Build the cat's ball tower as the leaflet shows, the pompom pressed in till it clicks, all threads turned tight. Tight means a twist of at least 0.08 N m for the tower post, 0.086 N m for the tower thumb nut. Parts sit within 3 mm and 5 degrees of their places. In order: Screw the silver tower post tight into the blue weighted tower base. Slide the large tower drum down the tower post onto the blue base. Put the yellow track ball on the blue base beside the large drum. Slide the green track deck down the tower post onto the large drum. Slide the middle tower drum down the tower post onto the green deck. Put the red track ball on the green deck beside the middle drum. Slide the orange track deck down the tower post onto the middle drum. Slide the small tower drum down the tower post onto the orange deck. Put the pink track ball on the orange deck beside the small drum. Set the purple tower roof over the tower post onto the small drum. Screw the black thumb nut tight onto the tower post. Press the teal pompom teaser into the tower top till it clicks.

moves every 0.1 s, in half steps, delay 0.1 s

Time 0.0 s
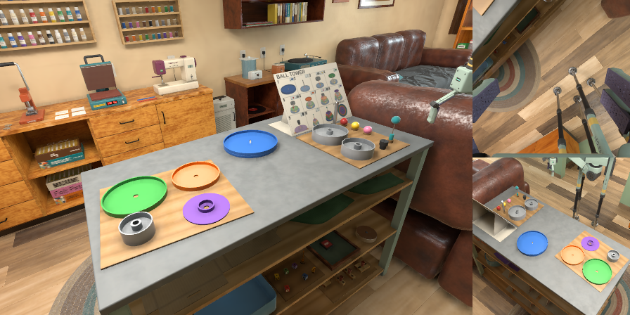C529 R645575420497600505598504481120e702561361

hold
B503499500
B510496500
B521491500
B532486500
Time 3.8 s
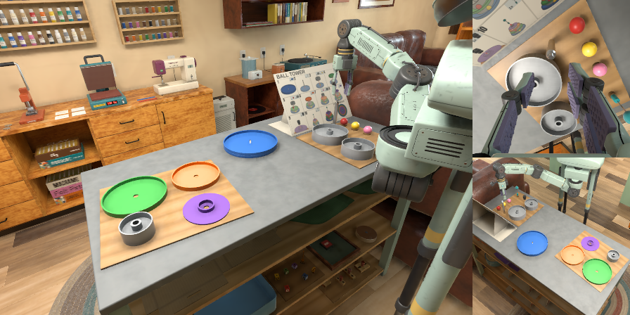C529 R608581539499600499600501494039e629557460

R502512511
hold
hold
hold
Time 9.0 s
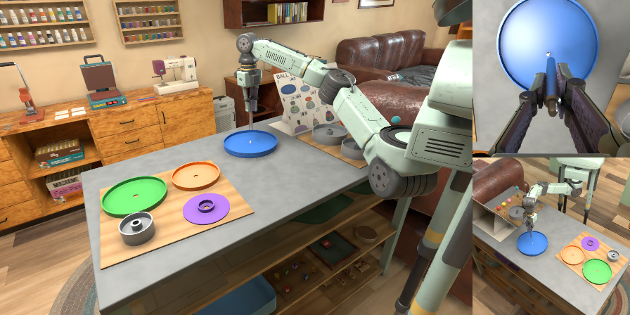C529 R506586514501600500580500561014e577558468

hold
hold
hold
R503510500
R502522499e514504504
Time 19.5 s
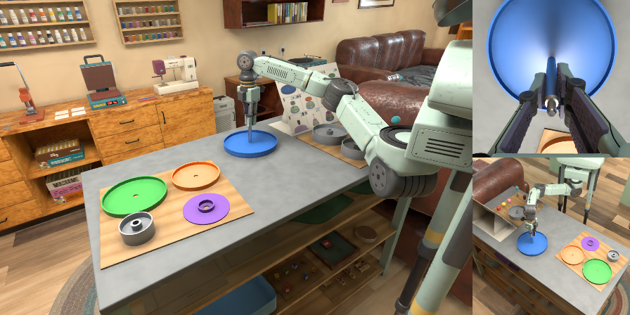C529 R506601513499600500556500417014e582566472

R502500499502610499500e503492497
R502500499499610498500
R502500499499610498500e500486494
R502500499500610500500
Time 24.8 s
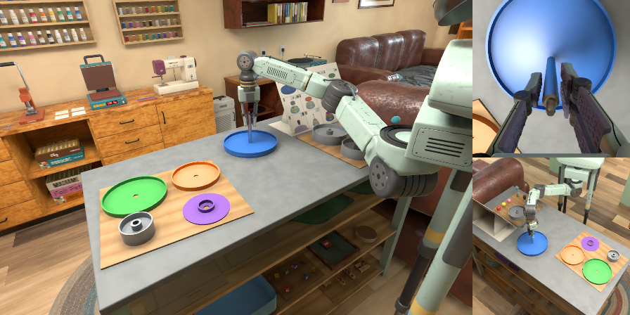C529 R506601513500600500598500518024e582568472

R500500500500396500500
R500500500500434500500
R500500500500476500500
hold
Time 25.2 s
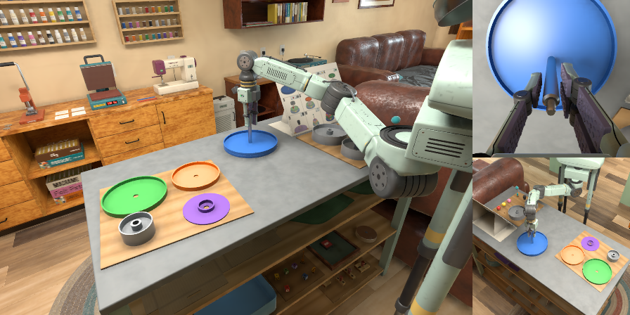C529 R506601513500600500564500577024e581570472

R500500500500500500476
R500500500
hold
hold
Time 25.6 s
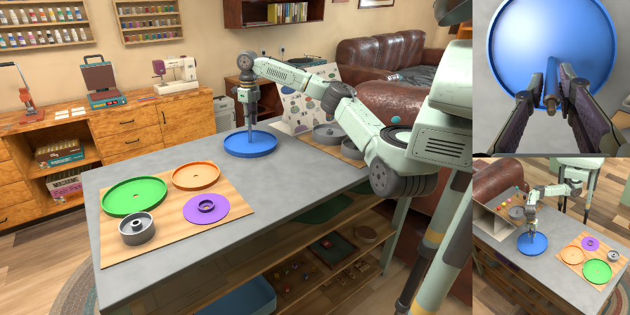C529 R506601513500600500563500578017e581570472

hold
hold
hold
hold
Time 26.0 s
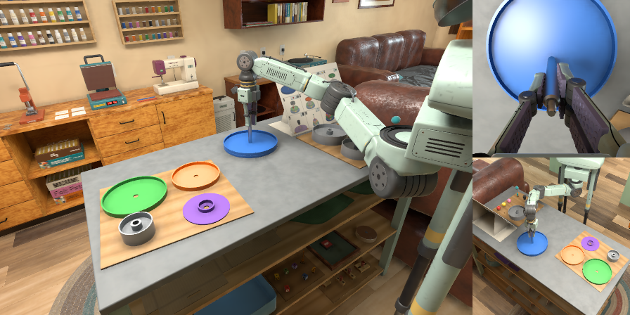C529 R506601513500600500563500578014e581570472

R500500500500508500500
R500500500500546500500e503492497
R500500500500586500500
R501500502500604500500
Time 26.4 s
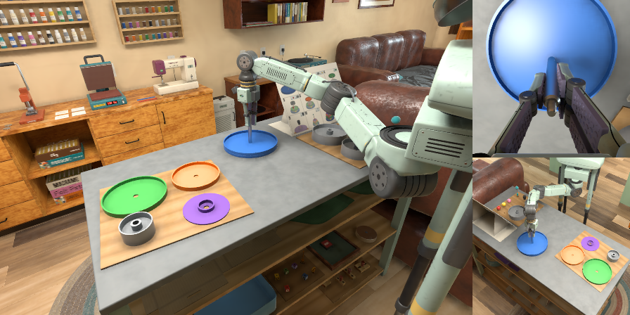C529 R506601513500600500574500568014e581569472

R501500502500610500500e502492499
R502500499500612500500
R502500499500612500500
R502500499499612498500e499492498
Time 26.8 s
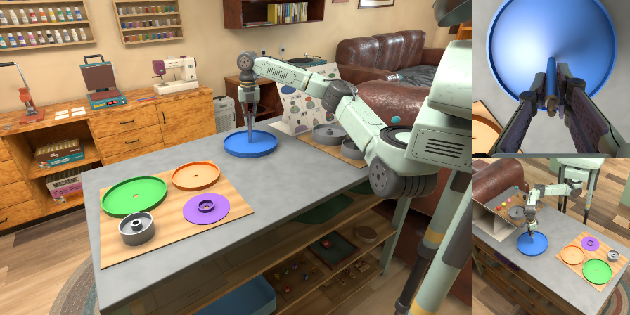C529 R506601513500600500600500495014e582568472

R503500500499610498500
R502500499500610500500e502490499
R502500499500610500500
R502500499499610498500e500490497
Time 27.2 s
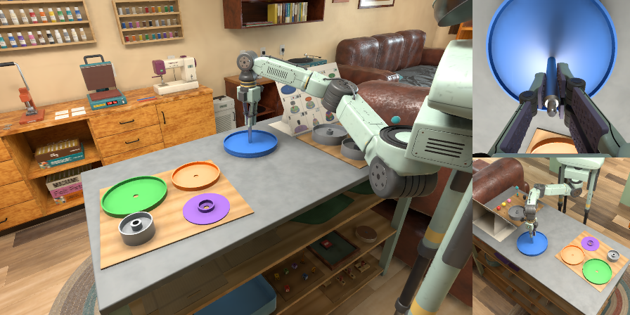C529 R506601513500600500564500423014e582566472

R502500499499610498500
R502500499500610500500e503490497
R502500499500612500500
R502500499499612498500e500486494
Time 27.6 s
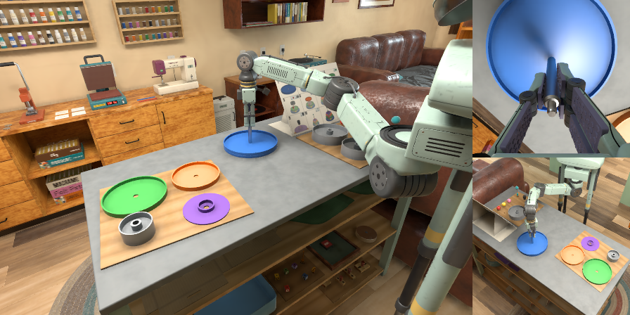C529 R506601513500600500487500401014e582565471

R502500499499612498500
R502500499500612500500
R502500499500612500500e503490497
R500500497500610500500
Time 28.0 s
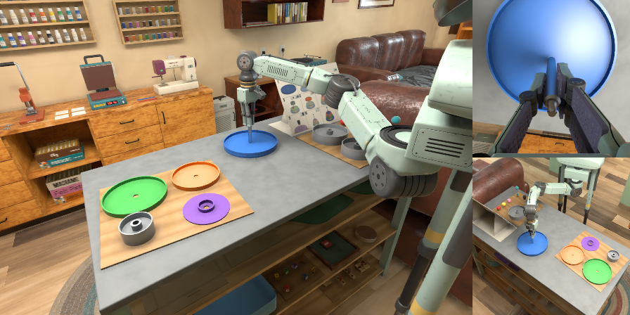C529 R506601513500600500418500442014e583563471

R500500500500612500500e499486496
R500500500499610498500
R500500500500610500500e499486496
R500500500500612500500
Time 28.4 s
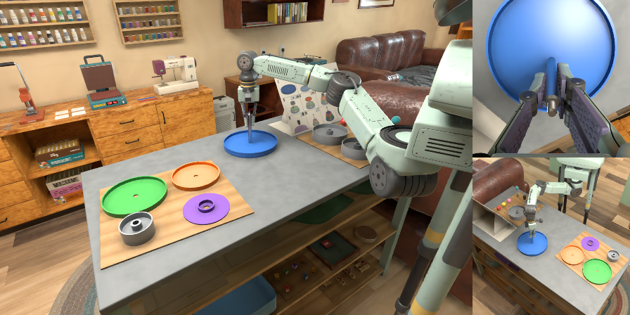C529 R506601513500600500402500519014e582560470

R500500500500610500500e499482493
R500500500500612500500
R500500500500610500500
R500500500500612500500e498484494
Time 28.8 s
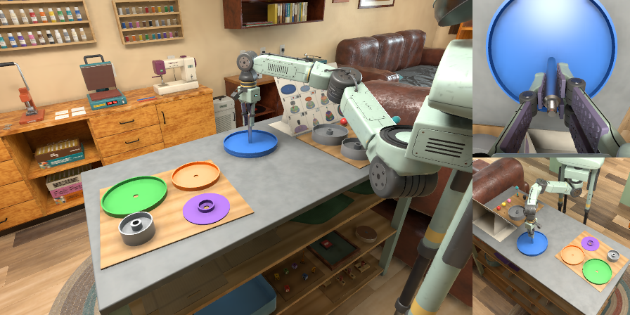C529 R506601513500600500447500585014e583557468

R500500500500604500500
R500500500502566499500
hold
R500500500500504500500
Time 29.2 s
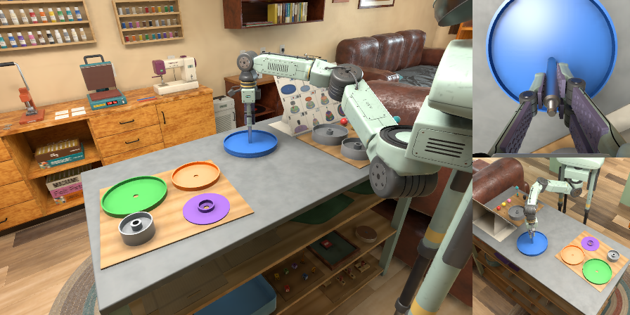C529 R506602513500600500514500599014e583555467

hold
hold
R501500502500500500510
hold
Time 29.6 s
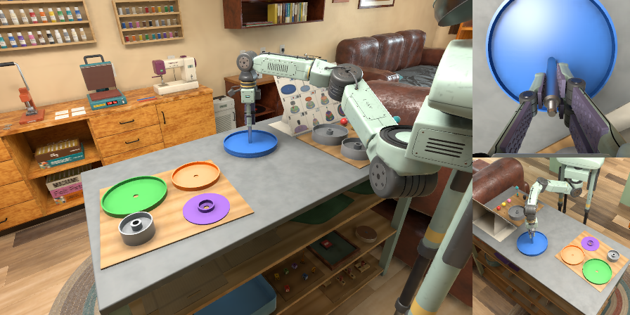C529 R506602513500600500516500599014e583555467

hold
hold
R499500498500492500500
R499500498500454500500
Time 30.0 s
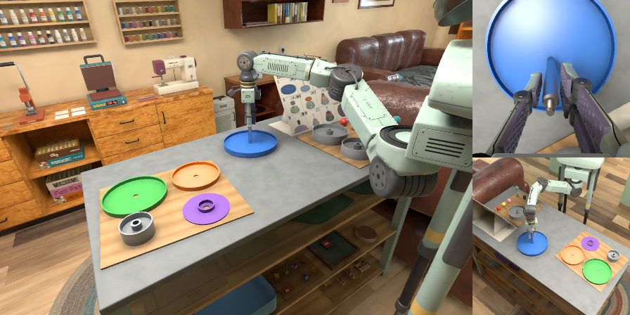C529 R506602513500600500516500599024e583555467

R500500500500412500500e498508504
R501500502500394500500
R500498500500388500500
R500500500500390500500e500512506
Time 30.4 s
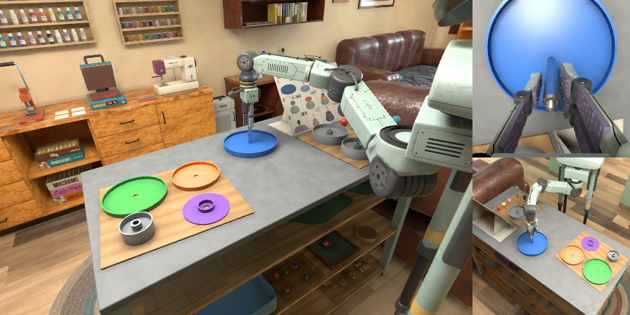C529 R506601513500600500463500593024e583557468

R500502500500390500500
R500500500500388500500
R500500500500388500500e498512504
R500500500500388500500
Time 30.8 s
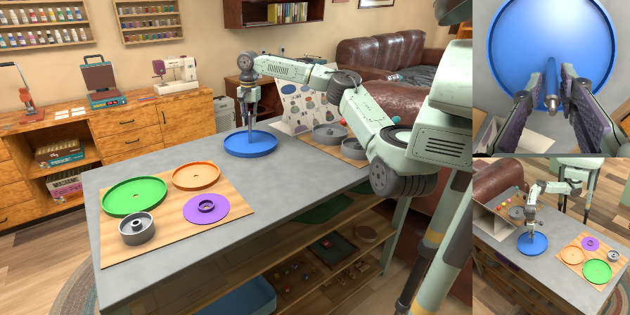C529 R506601513500600500407500537024e583560470

R500500500500388500500e497508503
R500500500500390500500
R499500498500388500500
R500500500500390500500e501508502
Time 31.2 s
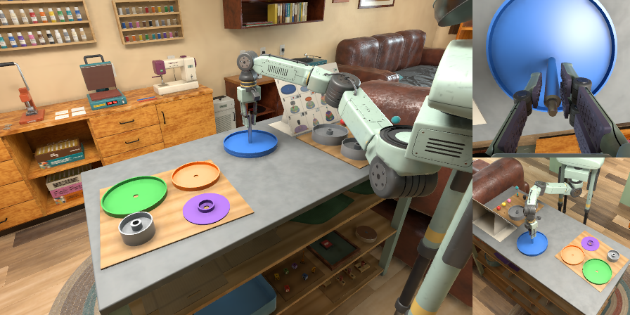C529 R506601513500600500410500456024e582562470

R500500500500392500500
R500500500500392500500
R500502500500390500500e501510502
R500502500501388502500
